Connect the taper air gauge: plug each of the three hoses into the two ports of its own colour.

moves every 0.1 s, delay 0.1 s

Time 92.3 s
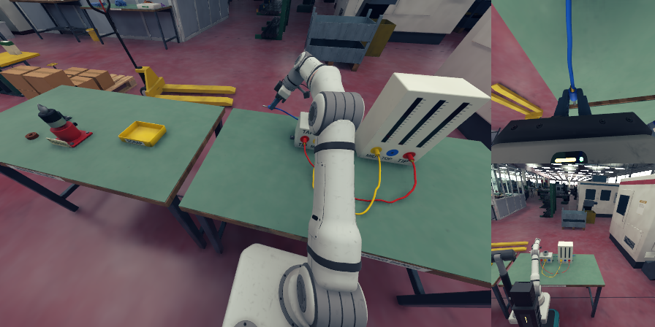C549 R525608432455588518463500407014e546548327

R457473478500507501500
R459473476500507501500
R461473473500507501500
R462472471501507501500
R463472470501506501500
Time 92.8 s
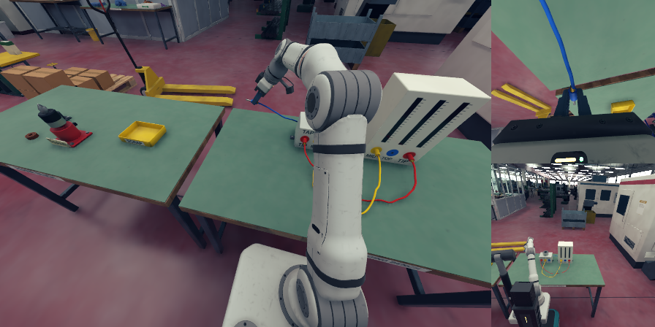C549 R504594420457587525451500413014e537534311

R465473468500506501500
R467472466500506501500
R468472465500505501500
R468472465500505501500
R469473464500505501500
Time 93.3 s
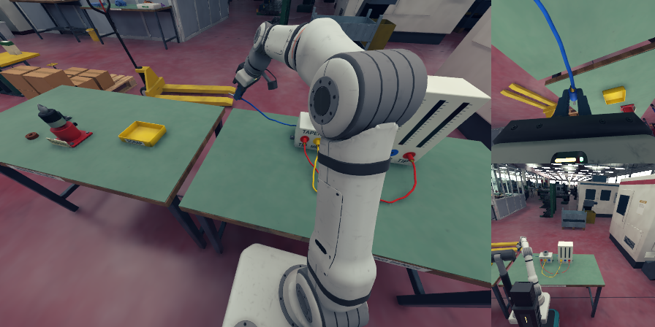C549 R486580403458586530442501418014e533524293

R470472462500505501500
R472472461500505501500
R472472462500505500500
R473473462500505500500
R473472461500504501500
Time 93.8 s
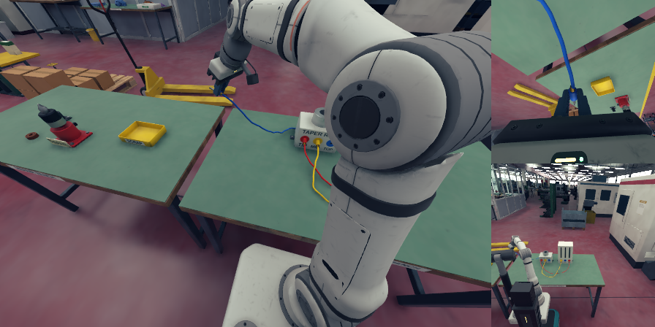C549 R471566384461585534435500424014e532518277

R474472460500504501500
R474472460500505501500
R474473460500505501500
R474473460500504501500
R475474461500504501500
